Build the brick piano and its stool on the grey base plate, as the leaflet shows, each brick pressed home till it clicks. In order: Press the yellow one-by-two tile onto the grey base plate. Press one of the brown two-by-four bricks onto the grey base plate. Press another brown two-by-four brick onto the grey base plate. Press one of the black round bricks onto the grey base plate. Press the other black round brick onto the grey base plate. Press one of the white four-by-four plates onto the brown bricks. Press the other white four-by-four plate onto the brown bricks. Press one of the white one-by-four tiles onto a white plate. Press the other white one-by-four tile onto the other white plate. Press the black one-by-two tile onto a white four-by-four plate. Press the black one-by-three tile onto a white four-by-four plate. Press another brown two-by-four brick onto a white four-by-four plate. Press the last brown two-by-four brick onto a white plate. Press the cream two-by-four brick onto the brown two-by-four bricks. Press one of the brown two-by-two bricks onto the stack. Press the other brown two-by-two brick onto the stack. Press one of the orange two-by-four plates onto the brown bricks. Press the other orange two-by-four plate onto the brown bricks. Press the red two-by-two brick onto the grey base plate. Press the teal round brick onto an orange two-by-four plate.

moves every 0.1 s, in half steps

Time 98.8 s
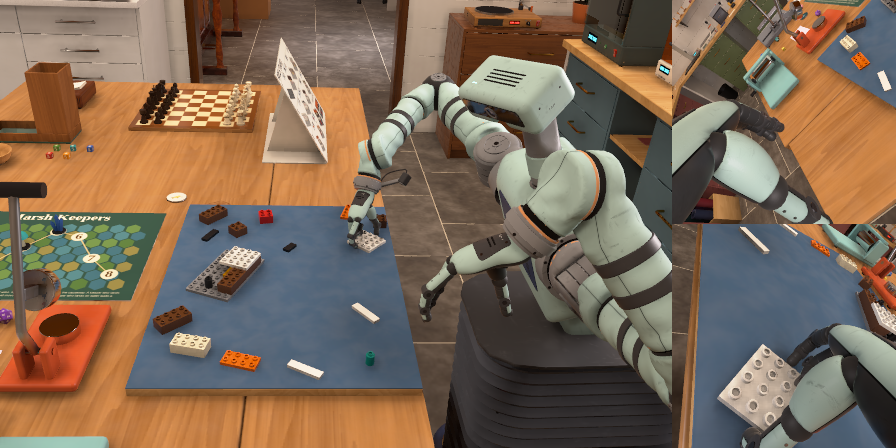C530 R521689559518598489437503422046t515496598i513572595m505537563e569625639 L540618404500600500600500502080t513510603i518411604m503410605e605627376

Rt498513494i500495497
Rt497507500i500498500
Rt497508502i501494501m500500498
Rm500500497
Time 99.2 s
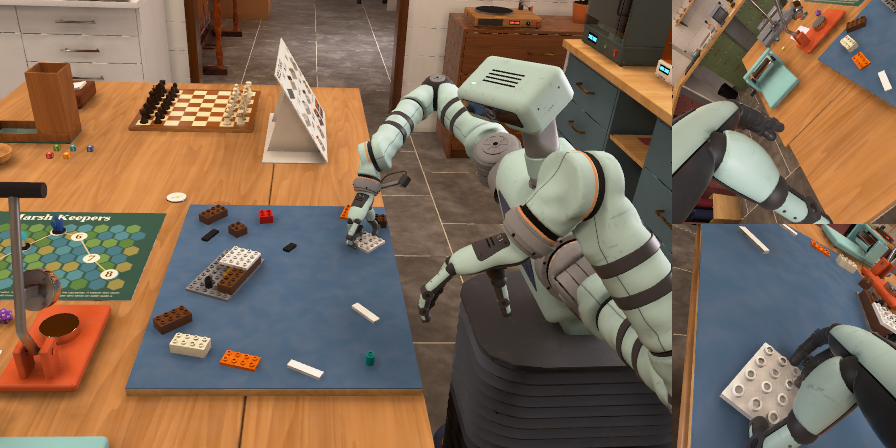C530 R521689559517598488437502423040t515502594i513572593m505537562e569625639 L540618404500600500600500502080t513510603i518411604m503410605e606627376

hold
Rm500500497
R501504499
R501494499
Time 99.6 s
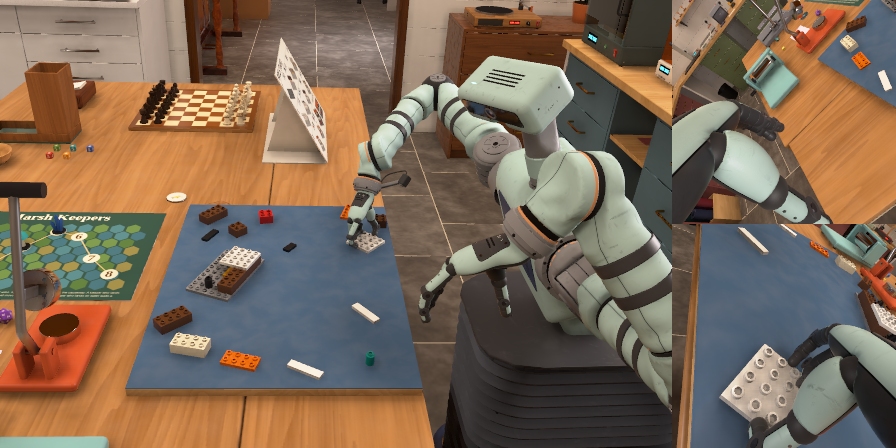C530 R521689559517598488437502423039t515502595i513570593m505537558e569625639 L539618404500600500600500502080t513510603i518411604m503410605e606627376

R501482499
R501472499
R501464499t500508500m500500499
R503444500i500494499
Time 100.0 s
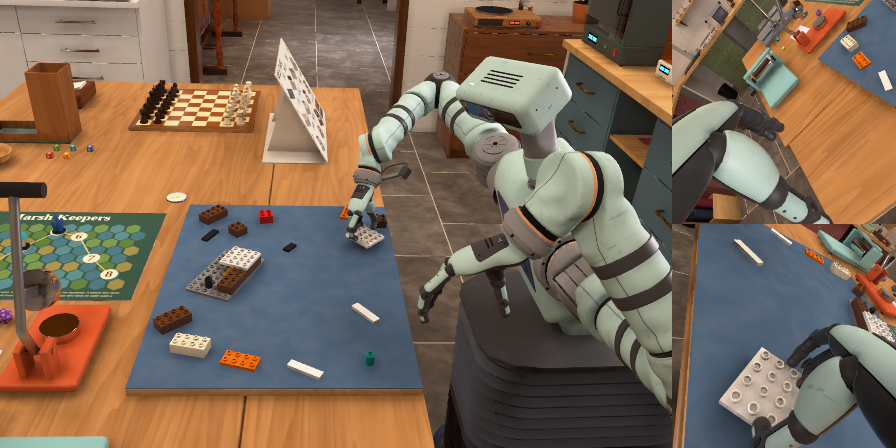C530 R521682558517598488437501422037t513504596i513570594m505537558e571623639 L539618404500600500600500502080t513510603i518411604m503410605e606627376

R499428499500502500500t501509499m500500498
R474434485500514500500t501509499i501492498m500500498e480488490
R449452470499526501500t501510499m500500498e452496481
R437470463500532503500t500511499i501491498m500500498e436498473
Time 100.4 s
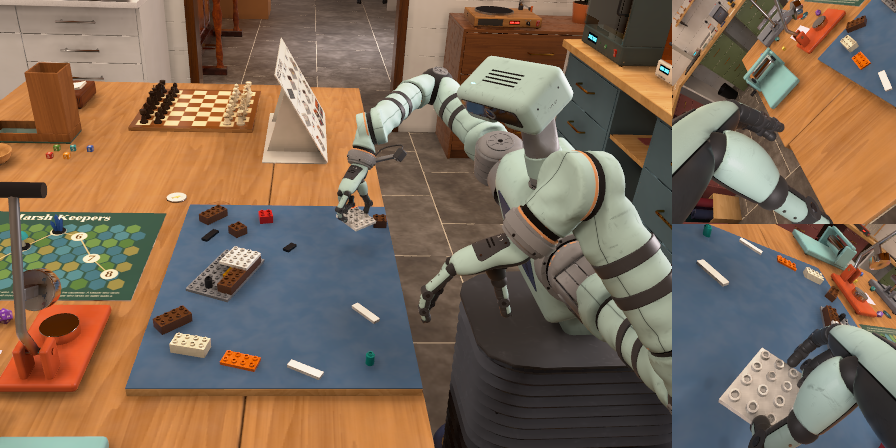C530 R513670554514598486427501432037t514504595i513571593m505537555e567620637 L539618404500600500600500502080t513510603i518411604m503410605e606627376

R437480460500534503500
R437486460500534503500t500512499i501489498m500501498
R437490460499534504500
R435492461499534504500
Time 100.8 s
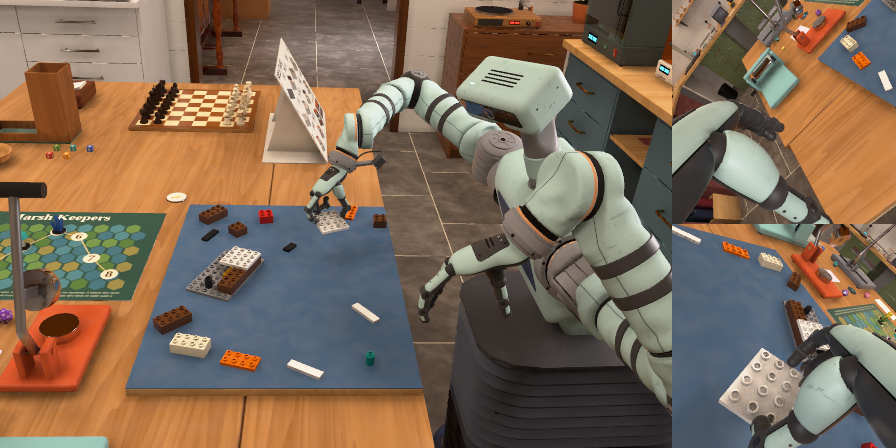C530 R498667544509598483412500453038t514504595i513571593m505538553e553620629 L539618404500600500600500502080t513510603i518411604m503410605e606627376

R435494461497534503500
R437498460497536503500
R435498461497536503500
R435498461497534503500
